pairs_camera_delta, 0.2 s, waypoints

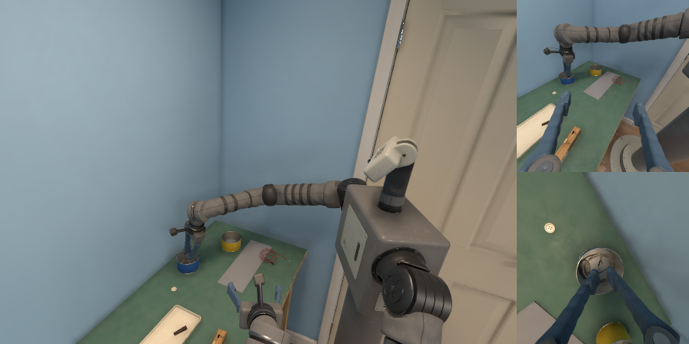R -307 361 1195, -29 82 49, -61 -55 57, 14. L -11 341 775, -11 1 99, 99 11 11, 124. Camera 887, 6 -92 -39

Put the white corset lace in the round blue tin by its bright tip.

R: position x=+16 y=-53 z=-23 rotation rx=+2.6 ry=-1.6 rz=+4.1 grip=+40 | L: position x=+0 y=+0 z=+0
